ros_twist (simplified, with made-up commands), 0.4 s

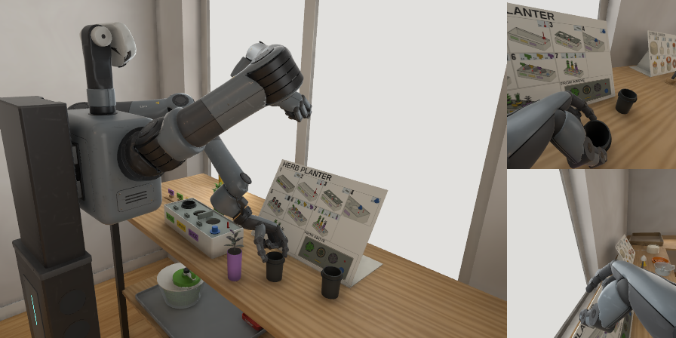R 572 -232 451, 70 10 -71, 14 -99 0, 18, tips 17 22 124, 26 70 125, 6 44 75, -13 40 66. L 376 -316 72, -23 -61 -76, -96 26 8, 32, tips 17 -10 124, 26 -74 125, 6 -44 75, -13 -40 66. Camera -349 -885 616, 71 65 -29, 68 -73 3

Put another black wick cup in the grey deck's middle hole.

right_twist: {linear: {x: 0.000, y: 0.000, z: 0.000}, angular: {x: 0.00, y: 0.00, z: 0.00}}
right_gripper: {position: 0.018}
right_thumb: {thumb_x: 0.000, thumb_y: 0.000, thumb_z: 0.000}
right_index: {index_x: 0.000, index_y: 0.000, index_z: 0.000}
right_middle: {middle_x: 0.000, middle_y: 0.000, middle_z: 0.000}
right_ring: {ring_x: 0.000, ring_y: 0.000, ring_z: 0.000}
left_twist: {linear: {x: 0.005, y: 0.005, z: 0.032}, angular: {x: 0.00, y: 0.00, z: 0.02}}
left_gripper: {position: 0.015}
left_thumb: {thumb_x: 0.001, thumb_y: -0.021, thumb_z: -0.002}
left_index: {index_x: -0.003, index_y: 0.018, index_z: -0.003}
left_middle: {middle_x: 0.000, middle_y: 0.000, middle_z: -0.011}
left_ring: {ring_x: 0.000, ring_y: 0.000, ring_z: -0.010}
